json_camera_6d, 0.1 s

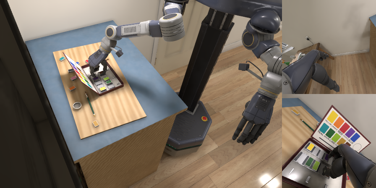R -219 -106 1151, -2 61 79, -85 40 -33, 22, tips 15 21 125, 15 73 125, 7 44 73, -10 41 64, -21 38 59. L 351 110 767, -8 64 77, 51 -63 58, 96, tips 15 12 123, 21 -106 124, 4 -106 125, -13 -107 122, -28 -104 102. Base. Camera 877, 8 -64 -76
{"right": {"position": [-0.219, -0.106, 1.151], "rotation": [0.521, 0.681, -0.514, -0.853, 0.402, -0.333], "gripper": 0.022, "thumb": [0.015, 0.021, 0.125], "index": [0.015, 0.073, 0.125], "middle": [0.007, 0.044, 0.073], "ring": [-0.010, 0.041, 0.064], "little": [-0.021, 0.038, 0.059]}, "left": {"position": [0.351, 0.110, 0.767], "rotation": [-0.857, -0.436, 0.276, 0.510, -0.635, 0.581], "gripper": 0.096, "thumb": [0.015, 0.012, 0.123], "index": [0.021, -0.106, 0.124], "middle": [0.004, -0.106, 0.125], "ring": [-0.013, -0.107, 0.122], "little": [-0.028, -0.104, 0.102]}, "base": [0.000, 0.000, 0.000]}

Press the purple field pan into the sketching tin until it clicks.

{"right": {"position": [-0.219, -0.101, 1.156], "rotation": [0.523, 0.680, -0.514, -0.852, 0.405, -0.331], "gripper": 0.023, "thumb": [0.015, 0.021, 0.125], "index": [0.015, 0.073, 0.125], "middle": [0.007, 0.044, 0.073], "ring": [-0.010, 0.041, 0.066], "little": [-0.021, 0.039, 0.059]}, "left": {"position": [0.351, 0.110, 0.767], "rotation": [-0.857, -0.436, 0.275, 0.510, -0.635, 0.580], "gripper": 0.096, "thumb": [0.015, 0.012, 0.123], "index": [0.021, -0.106, 0.124], "middle": [0.004, -0.106, 0.125], "ring": [-0.013, -0.107, 0.122], "little": [-0.028, -0.104, 0.102]}, "base": [0.000, 0.000, 0.000]}
